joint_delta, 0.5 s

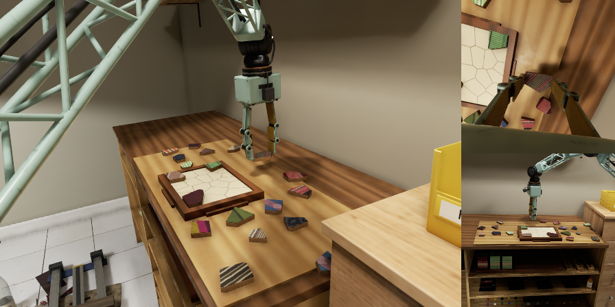R joints -45 52 68 0 59 -51, 715 692 886, 1 0 -100, 99 12 1, 75. Torso joints 35. Base. Camera 229 -177 1230, 38 86 -33, 90 -42 -7

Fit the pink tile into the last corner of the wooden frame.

R499465579504462899490
